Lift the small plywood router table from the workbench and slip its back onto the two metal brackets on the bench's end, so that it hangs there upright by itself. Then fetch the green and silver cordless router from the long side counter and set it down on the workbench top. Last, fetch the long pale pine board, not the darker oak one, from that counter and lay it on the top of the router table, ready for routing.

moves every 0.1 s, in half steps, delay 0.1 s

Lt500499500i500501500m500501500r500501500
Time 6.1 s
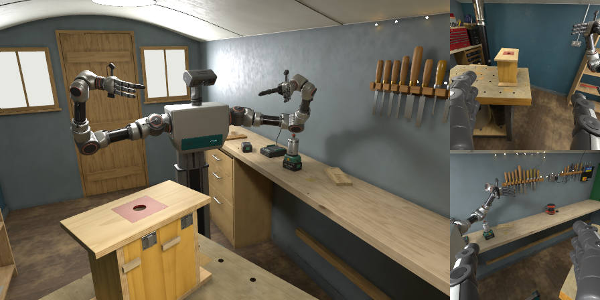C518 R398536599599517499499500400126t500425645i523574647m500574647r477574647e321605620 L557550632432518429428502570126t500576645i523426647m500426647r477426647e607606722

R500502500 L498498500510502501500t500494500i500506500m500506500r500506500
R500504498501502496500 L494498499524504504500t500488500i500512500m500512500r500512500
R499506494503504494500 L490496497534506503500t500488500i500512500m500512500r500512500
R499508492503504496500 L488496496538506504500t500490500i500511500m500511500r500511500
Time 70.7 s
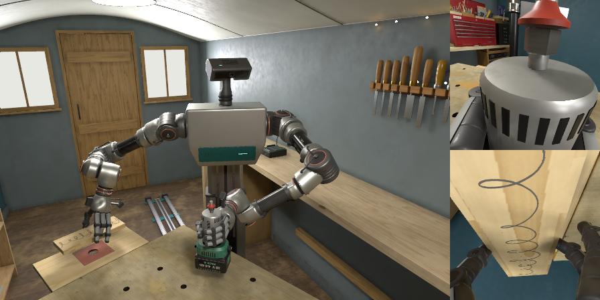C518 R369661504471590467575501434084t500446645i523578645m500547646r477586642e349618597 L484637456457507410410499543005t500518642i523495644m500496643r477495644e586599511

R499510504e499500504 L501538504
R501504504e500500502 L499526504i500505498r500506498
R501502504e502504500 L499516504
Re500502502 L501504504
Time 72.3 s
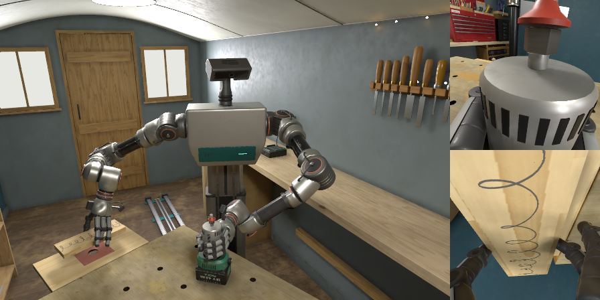C518 R369664504470590468575501433084t500446645i523578645m500547646r477586642e349619597 L483648457456508410410500544005t500518642i523496643m500496643r477495644e584606512

R502544500 L500502498t500501500i500501500m500501500r500500501
R500554500 L500502498i500499500m500499500r500498501
R500546498e509516507 Lt500501500i500498500m500498500r500498500
R500532500e505506505 Li500498500m500497500r500498500
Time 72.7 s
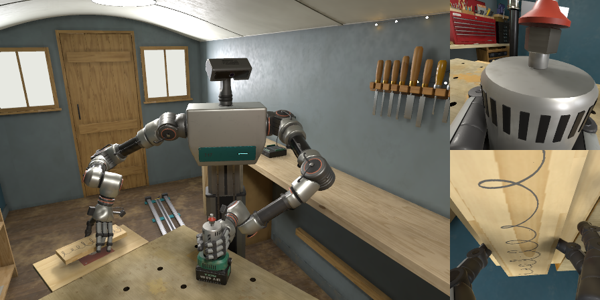C518 R369672504470590468575501433084t500446645i523578645m500547646r477586642e351622598 L484648457456506410410500544009t500522643i523495644m500495643r477494645e584607513

R500520500e503506505 Lt500501500i500497500m500497500r500497500
R500510500e502504502 Lt500510501i500484501m500484502r500484501
Re500500502 Lt500519502i500474502m500473502r500474501
R500502500500500500500 Lt500528501i500468502m500470502r500471501
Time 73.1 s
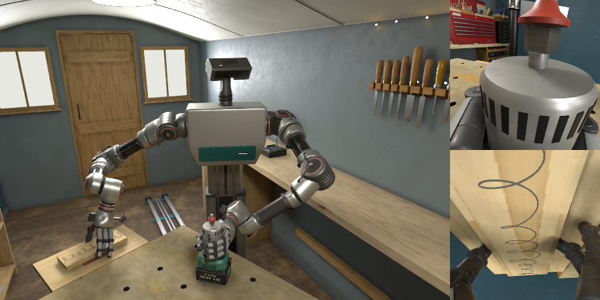C518 R369677504471590467575500433084t500446645i523579645m500547646r477586642e352623599 L484648457456506410410500544017t500524643i523489644m500490644r477489645e583606513

Lt500533499m500477501r500478501
Lt500529498i500486501m500486501r500486501
Lt500508500
Lt500494501
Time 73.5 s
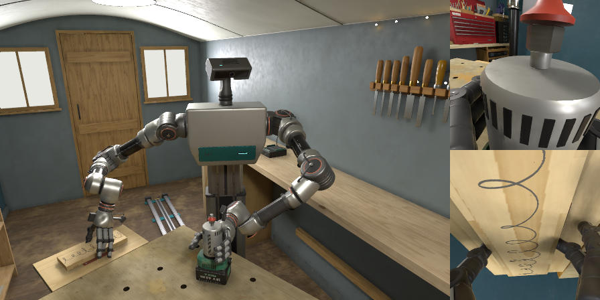C518 R369677504471590467575499433084t500446645i523578645m500547646r477586642e352623599 L484648457456506410410500544077t500555644i523459646m500460646r477460646e583606513

L500502498t500488501
Lt500489501
Lt500492501
Lt500495500
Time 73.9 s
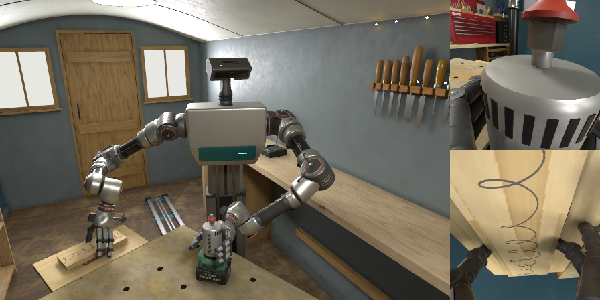C518 R369677504471590467575499433084t500446645i523578645m500547646r477586642e352623599 L484648456456506410410500544075t500550645i523457647m500457647r477457647e583606513

hold
R500502498t500521499m500470495 Lt500501500i500498500m500498500r500498500
Rt500507501m500489500 Lt500501500
Rt500499500m500501500 Li500498500m500498500
R500502500t500499500m500501500
Rt500498500m500502500
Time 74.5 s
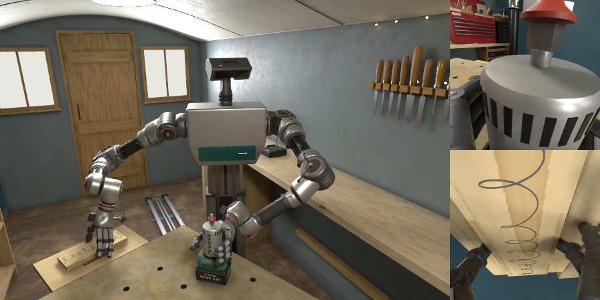C518 R369677504471590467575499433086t500444645i523578645m500548647r477586642e352623599 L484648456456506410410500544072t500546645i523456647m500456647r477456647e583606513

Rt500498500m500501500
Rt500494500i500505498m500506500r500503498
Rt500492500i500511494m500510500r500509494
Rt500494500i500514492r500513491
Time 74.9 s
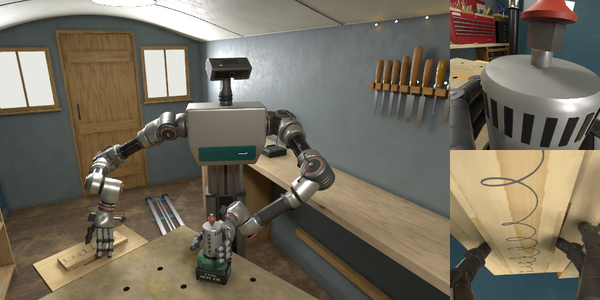C518 R369677504471590467575499433091t500442645i523579645m500551647r477586642e352623599 L484648456456506410410500544073t500546645i523456647m500455647r477456647e583606513

Rt500498500i500514491m500505500r500512491
R500496500t500498500i500515489m500504500r500508493 L502500502t500503500i500497500m500497500r500497500
R504482503t500492500m500509500r500504497 L509496520t500509500i500492500m500492500r500491500
R507466507t500494500r500504496 L518490539t500514500i500487500m500487500r500487500
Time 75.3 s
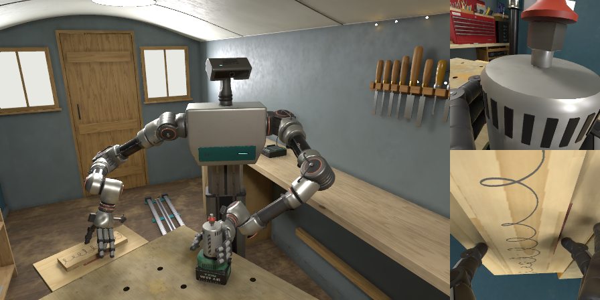C518 R369677504471590467575500433105t500437645i523595635m500560647r477599633e352623599 L484648456456506410410500544074t500546645i523455647m500455647r477455647e584606513

R510450512 L530486559
R512440516 L538484572500500500500t500507500e539496510
R514432516i500501499 L540480583e541494510
R514426516 L541478589
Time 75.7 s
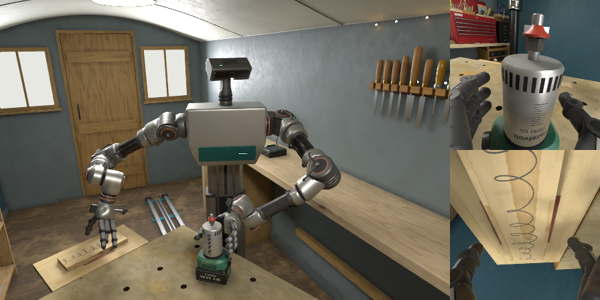C518 R371667506471590467575500434120t500431645i523602630m500568647r477602630e350620599 L490646469456507410410500544098t500558645i523443647m500443647r477443647e590606514

R514424516e488474488 L543480591
R514430514e488474486 L542482585
R509458509 L527488553
R502486502
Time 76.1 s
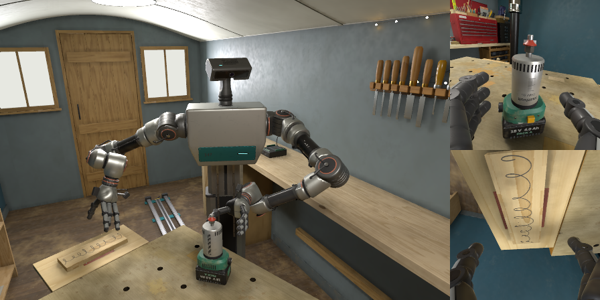C518 R374651509471590467575500434120t500430645i523602629m500568647r477602629e348615598 L499641488456507410410500544099t500559645i523442647m500442647r477443647e599607518

hold
hold
hold
hold
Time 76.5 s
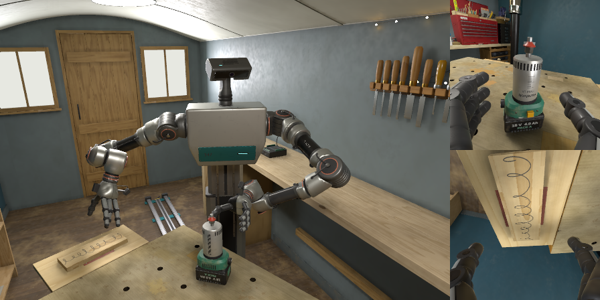C518 R375649510471590467575500433120t500430645i523602629m500568647r477602629e348615597 L500641490456507410410500544099t500559645i523442647m500442647r477443647e600607518

hold
hold
hold
hold
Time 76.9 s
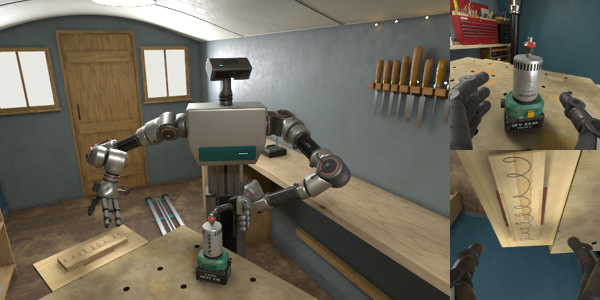C518 R375649510471590467575500433120t500430645i523602629m500568647r477602629e348615597 L500641490456507410410500544099t500559645i523442647m500442647r477443647e600607518

hold
hold
hold
hold
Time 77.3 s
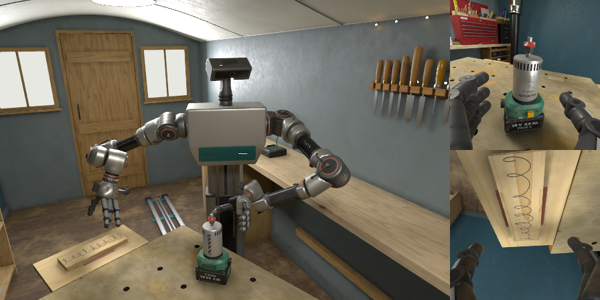C518 R375649510471590467575500433120t500430645i523602629m500568647r477602629e348615597 L500641490456507410410500544099t500559645i523442647m500442647r477443647e600607518

hold
hold
hold
hold
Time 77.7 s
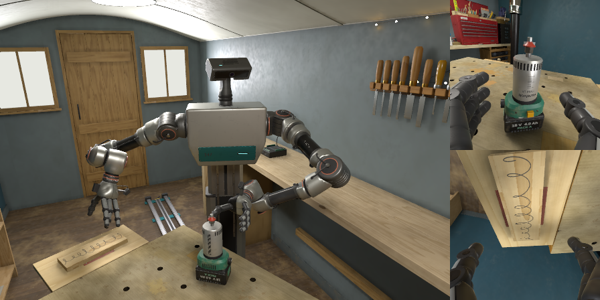C518 R375649510471590467575500433120t500430645i523602629m500568647r477602629e348615597 L500641490456507410410500544099t500559645i523442647m500442647r477443647e600607518

done
